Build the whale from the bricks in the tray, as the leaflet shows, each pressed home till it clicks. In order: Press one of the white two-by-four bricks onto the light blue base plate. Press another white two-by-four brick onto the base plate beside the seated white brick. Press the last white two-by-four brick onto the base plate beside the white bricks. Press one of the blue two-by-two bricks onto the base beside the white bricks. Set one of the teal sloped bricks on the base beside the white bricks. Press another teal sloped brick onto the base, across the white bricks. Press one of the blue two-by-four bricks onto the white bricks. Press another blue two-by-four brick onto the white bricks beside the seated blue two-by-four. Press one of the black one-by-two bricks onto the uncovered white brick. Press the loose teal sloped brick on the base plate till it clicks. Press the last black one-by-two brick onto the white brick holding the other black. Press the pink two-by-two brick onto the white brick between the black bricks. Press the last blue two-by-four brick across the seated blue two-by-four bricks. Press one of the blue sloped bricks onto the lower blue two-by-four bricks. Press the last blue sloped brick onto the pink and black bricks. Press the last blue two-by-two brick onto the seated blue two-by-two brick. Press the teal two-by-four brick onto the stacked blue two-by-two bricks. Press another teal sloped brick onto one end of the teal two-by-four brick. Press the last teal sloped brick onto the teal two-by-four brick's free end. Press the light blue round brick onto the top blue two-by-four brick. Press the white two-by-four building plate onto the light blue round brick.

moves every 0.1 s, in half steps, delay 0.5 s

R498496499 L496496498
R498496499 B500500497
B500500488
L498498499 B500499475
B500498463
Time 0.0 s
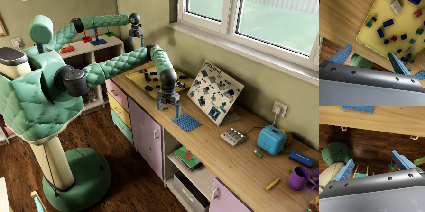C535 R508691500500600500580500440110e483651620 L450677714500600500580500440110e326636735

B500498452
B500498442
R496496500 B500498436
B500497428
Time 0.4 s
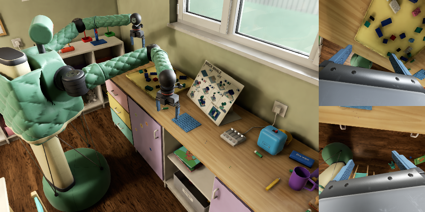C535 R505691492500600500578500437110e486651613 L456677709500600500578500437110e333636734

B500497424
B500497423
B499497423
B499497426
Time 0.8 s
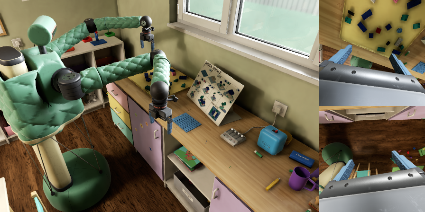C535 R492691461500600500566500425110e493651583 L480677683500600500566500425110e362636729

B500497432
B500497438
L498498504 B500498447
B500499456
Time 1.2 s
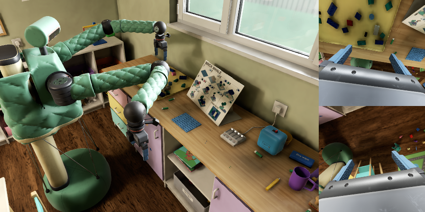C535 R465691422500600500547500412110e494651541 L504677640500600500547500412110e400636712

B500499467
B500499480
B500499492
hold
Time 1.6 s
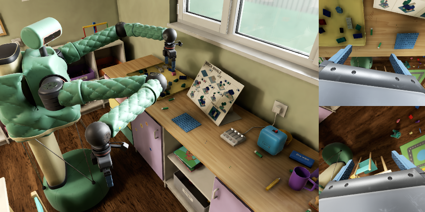C535 R437691396500600500530500405110e488651508 L516677603500600500530500405110e428636693

hold
hold
L495498502500500500465 B500500500
L480498508
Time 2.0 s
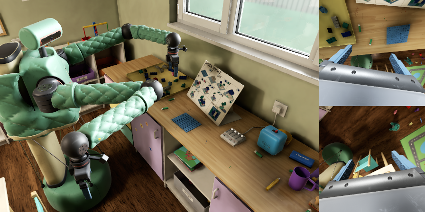C535 R426691388500600500524500403110e484651496 L519677590500600500524500403110e437636685

L463502517500498500500
L438506534500494500500
L421510548500494500500
L412512557500494500500e456514572
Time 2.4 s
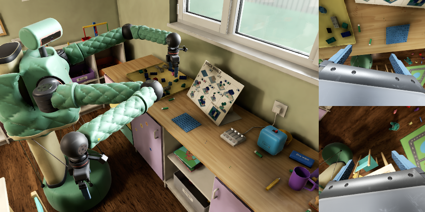C535 R426691388500600500524500403110e484651496 L519677589500600500524500403110e437636685

L411514559500492500500e451512572
L412514561499492502500e447514572
L414516567499494502500
L418518571499494502500
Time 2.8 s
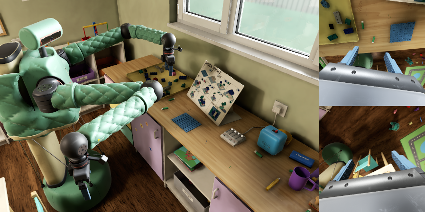C535 R426691388500600500524500403110e484651496 L507679596500600500527500404075e430637696

L419520574499492502500
L424520576499492502500
L429520581500494500500e425520566
L434520583502494501500e422516562
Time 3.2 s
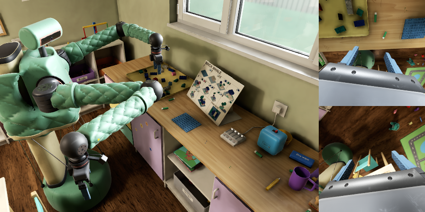C535 R426691388500600500524500403110e484651496 L488682609500600500532500405075e417639713

L440522586501492503500e419520560
L444524591499492502500
L451526594500492500500
L459526596500494500500
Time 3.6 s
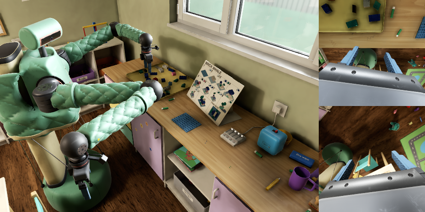C535 R426691388500600500524500403110e484651496 L472687625501600500537500407075e400643729

L466528599500494500500
L477528600500492500500e421520533
L486528600502492501500
L495528600502494501500
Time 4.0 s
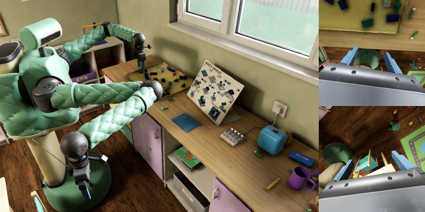C535 R426691388500600500524500403110e484651496 L460693644500600500542500409075e380648742

L503530602500494500500
L513530600500492500500
L520530599500492500500e469514509
L529528595502494501500e484510505
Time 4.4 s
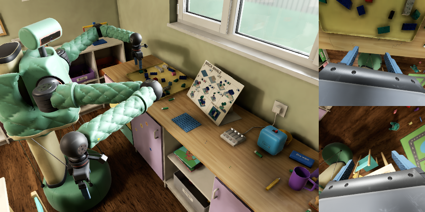C535 R425691388500600500524500403110e484651496 L455699666500600500547500412075e361653750

L536526594503494499500e495508502
L543528588501492498500e510512498
L551526587501492498500e520512496
R498498499 L553526582503492499500e533506492
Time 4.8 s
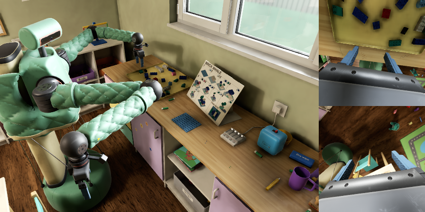C535 R426691388500600500524500403110e484651496 L457707689500600499551499414075e349657754

L559528580503492499500
L566524575501494498500
L570522575501494498500
L571524569503494499500
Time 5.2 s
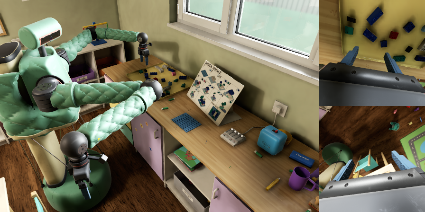C535 R426690388500600500524500403110e484651496 L466713709500600499556499417075e347659754

L575526569503492499500e574510476
L578526563501492498500e580508473
L578526559501494498500e583512467
L578528554501494498500e587516463
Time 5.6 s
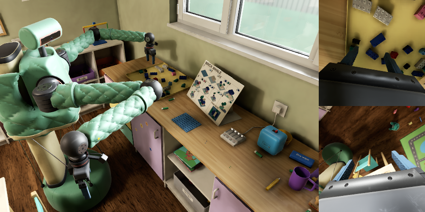C535 R426690388500600500524500403110e484651496 L480720727500600499560500420075e355661752

L575528546501494498500
L557526533503494499500
L536522518
L515510505
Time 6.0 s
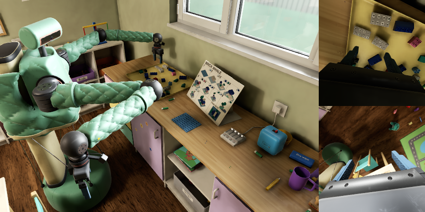C535 R426691388500600500524500403110e484651496 L496727742499600499564500423075e369663748

L504500500
hold
hold
hold
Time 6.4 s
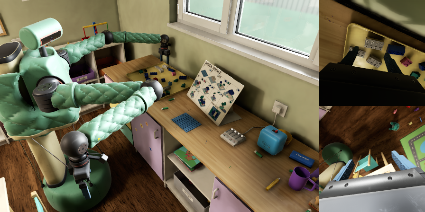C535 R426691388500600500524500403110e484651496 L508734751499600499567500426075e382666742

hold
L497494496
L498492495
hold
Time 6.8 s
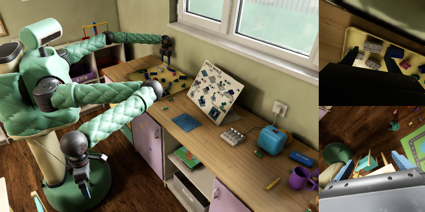C535 R425691388500600500524500403110e484651496 L509734751500600500567500426075e383666741

hold
hold
L498502499
L499510497
L499518497500498500500
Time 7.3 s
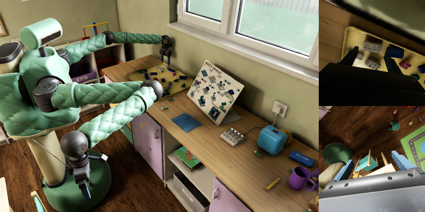C535 R425691388500600500524500403110e484651496 L509734751500600500567500426075e383666741

L499522497
L499526497
L498526499
L498522499
L498516499e521508488
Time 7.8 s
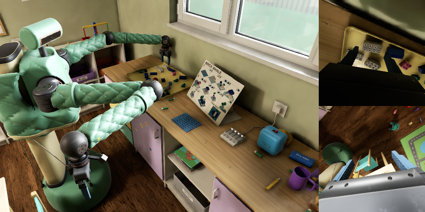C535 R426691388500600500524500403110e484651496 L509736750500600500567500426075e383667741

L499508497
hold
hold
hold
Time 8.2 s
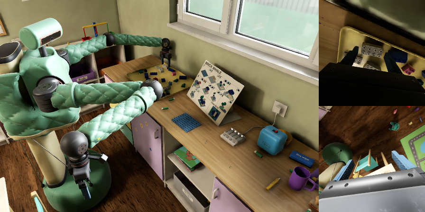C535 R426691388500600500524500403110e484651496 L509742751500600500568500427075e384670741

hold
hold
L498494499500500500460
L498494499500500500460
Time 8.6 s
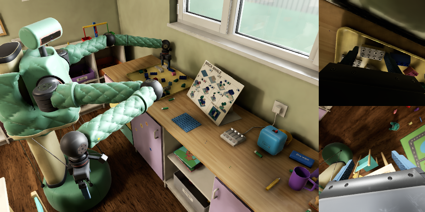C535 R426691388500600500524500403110e484651496 L510744750500600500568500427075e384669741

L499496497500500500460
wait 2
L498496499501500498460
L496496498501500498490
L496496498500500500490
L498482499500500500490
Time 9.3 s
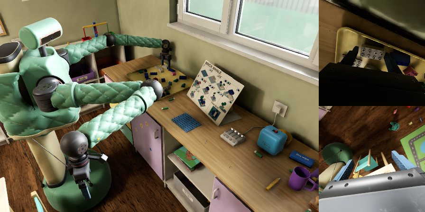C535 R426691388500600500524500403110e484651496 L510744750500600500568500427075e384669741

L500458500
L501446480500504500500
L505450449500512500500
L508464421500520500500e527490486
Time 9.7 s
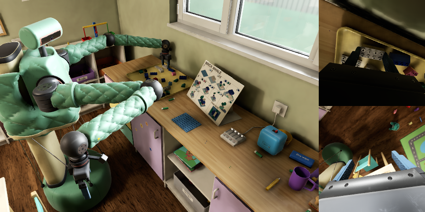C535 R426691388500600500524500403110e484651496 L509744750500600500568500427063e384669741

L511474405500524500500e533492483
L514482395500524500500e539498479
L513488393499524502500e541504476
L512486394499524502500e539506475
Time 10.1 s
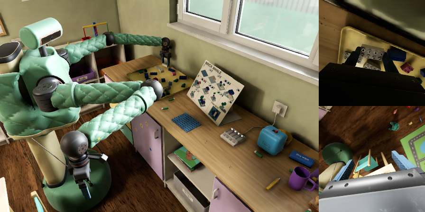C535 R425691388500600500524500403110e484651496 L510736748500600500566500425063e383667741

L513484393498526499500e545500473
L511492392500526500500e545500471
L511492396500524500500
L513490393500524500500
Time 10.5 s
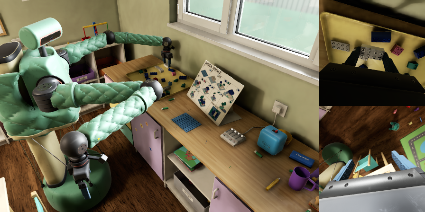C535 R425691388500600500524500403110e484652496 L513732727500600500552500415063e387665739

L513492397500524500500
L513494393498526499500e556502459
L513494393498524499500
L511494392500524500500
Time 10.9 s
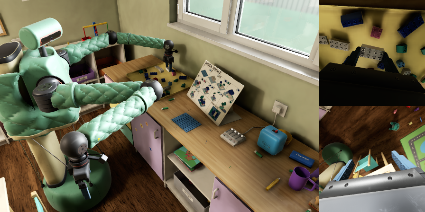C535 R425691388500600500524500403110e484652496 L516730704500600500535500406063e395664735

L511498396500524500500
L514494395500526500500e557504448
L513494397500524500500e559498444
Re502510514 L511494396498524499500e558504442
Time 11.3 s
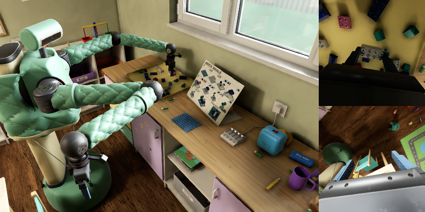C535 R426691388500600500524500403110e484651496 L520729681500600500517500401063e404663728

L510496394498526499500e556510441
L513496397500524500500e557510434
L512500394500524500500e560510429
L512498394498524499500
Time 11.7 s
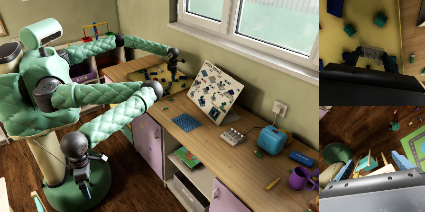C535 R426691388500600500524500403110e484651496 L524729658500600500498500400063e414663719

L511500396498524499500
L513496397500526500500
L512498394501526498500e551504418
L512500394501524498500
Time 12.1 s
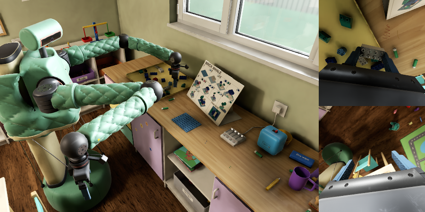C535 R426691388500600500524500403110e484651496 L527729635500600500480500402063e425663707

L511498396500524500500
L510502398498524499500
L513500397498524499500e542512407
L513502397498524499500e539508403
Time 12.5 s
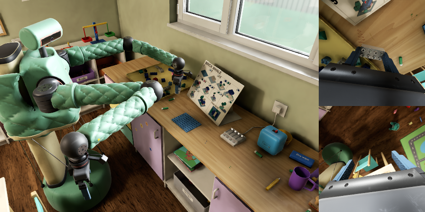C535 R426691388500600500524500403110e484651496 L530729612500600500461500408063e436664692

L511502396499524497500e538510401
L511506396501526498500e532516395
L512506394501526498500e529522392
L513504397498524499500e525518392
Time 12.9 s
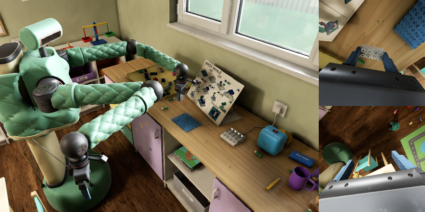C535 R426691388500600500524500403110e484651496 L534730588500600500445500417063e445665675

L508516402498524499500e524524389
L509514419501520498500e514520404
L505516445501514498500e508522426
L502512470498508499500e504520451
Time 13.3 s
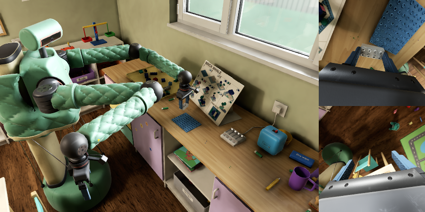C535 R426691388500600500524500403110e484650496 L537731566500600500430500428063e451665656

L498506490498504499500
hold
hold
hold
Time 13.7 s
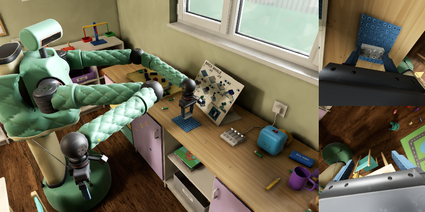C535 R426691388500600500524500403110e484650496 L540735546500600500420500441063e455668639

hold
hold
L496496503
L496496504
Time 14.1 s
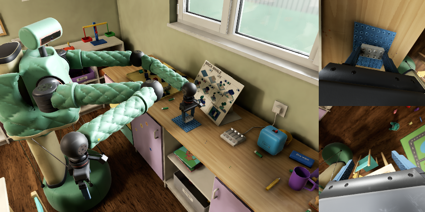C535 R426691388500600500524500403110e484651496 L540736543500600499418500443063e455669637

hold
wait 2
L500498500
L502500501502502501500
L502506501
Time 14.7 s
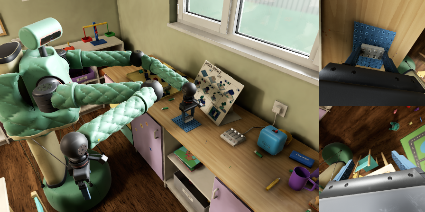C535 R426691388500600500524500403110e484651496 L540736544500600500418500443063e455669638

L499514502
L497516501
L497512501
L497508501
L497506501
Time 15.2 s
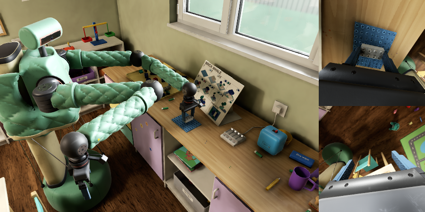C535 R426691388500600500524500403110e484651496 L541737544500600500418500443063e455670637

L497506501
L497506501
L497510501
L497518501
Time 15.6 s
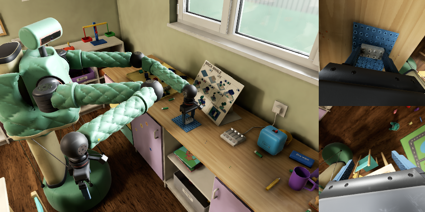C535 R426691388500600500524500403110e484651496 L541741544500600500418500443063e455672636

L497524501
L499524502
L497512501
L497504501
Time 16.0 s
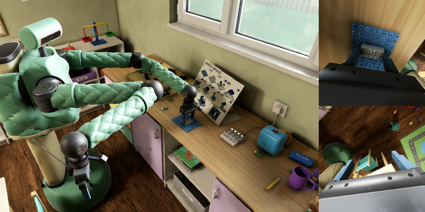C535 R426691388500600500524500403110e484651496 L541742544500600500418500443063e455673636

L497502501e500506487
L497500501e502504483
hold
hold
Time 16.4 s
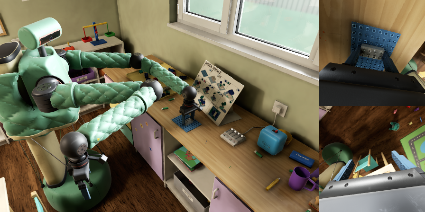C535 R425691388500600500524500403110e484651496 L541743544500600500418500443063e455673636

L497500501500500500510
hold
hold
hold
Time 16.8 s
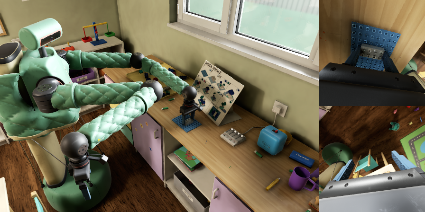C535 R426691388500600500524500403110e484651496 L541743544500600500418500443063e455672636

L496494503
L496478503
L496464504
L492458525500494500500
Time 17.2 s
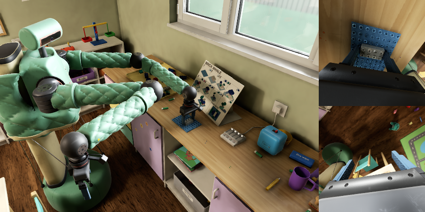C535 R426691388500600500524500403110e484651496 L541744544500600500418500443073e455673636

L487460554500486500500
L482466581500482500500e490488564
L478472598500480500500e484490581
L477476605500480500500e481494584
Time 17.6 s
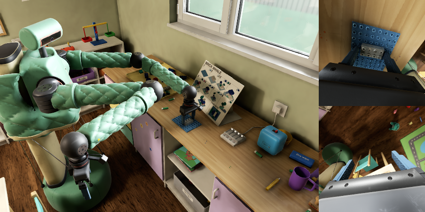C535 R426691388500600500524500403110e484651496 L541740544500600500418500443073e455671637

L476482607499478502500e476500584
L475486604499478502500e474502581
L476488602500480500500e474502576
L477488605500480500500e469502576
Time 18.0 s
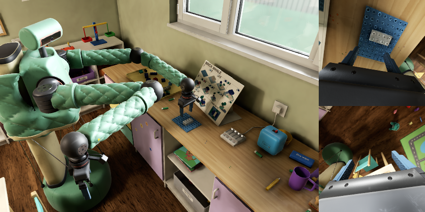C535 R426691388500600500524500403110e484651496 L537733559500600500425501434073e452667653

L476490607499478502500e469504572
L476486602499480502500
L475492604502480501500
L476490607500478500500
